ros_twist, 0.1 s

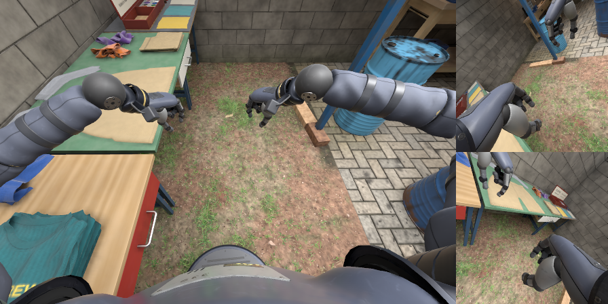R 528 -134 1011, 7 5 -100, 82 57 9, 22, tips 15 21 125, 15 73 125, 7 44 75, -10 41 65, -21 39 59. L 529 126 1012, 7 -6 -100, -76 65 -9, 17, tips 15 -24 124, 15 -69 125, 6 -43 74, -10 -40 66, -21 -39 59. Base. Head -5 55. Camera 121 -6 1417, 57 -5 -82, -9 -100 0

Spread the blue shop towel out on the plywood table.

right_twist: {linear: {x: 0.000, y: 0.000, z: 0.000}, angular: {x: 0.00, y: 0.00, z: 0.00}}
right_gripper: {position: 0.021}
right_thumb: {thumb_x: 0.000, thumb_y: 0.000, thumb_z: 0.000}
right_index: {index_x: 0.000, index_y: 0.000, index_z: 0.000}
right_middle: {middle_x: 0.000, middle_y: 0.000, middle_z: 0.000}
right_ring: {ring_x: 0.000, ring_y: 0.000, ring_z: 0.000}
right_little: {little_x: 0.000, little_y: 0.000, little_z: 0.000}
left_twist: {linear: {x: 0.000, y: 0.000, z: 0.000}, angular: {x: 0.00, y: 0.00, z: 0.00}}
left_gripper: {position: 0.016}
left_thumb: {thumb_x: 0.000, thumb_y: 0.000, thumb_z: 0.000}
left_index: {index_x: 0.000, index_y: 0.000, index_z: 0.000}
left_middle: {middle_x: 0.000, middle_y: 0.000, middle_z: 0.000}
left_ring: {ring_x: 0.000, ring_y: 0.000, ring_z: 0.000}
left_little: {little_x: 0.000, little_y: 0.000, little_z: 0.000}
cmd_vel: {linear: {x: 0.315, y: 0.000}, angular: {z: -0.01}}
head: {pan: 0.00, tilt: 0.00}
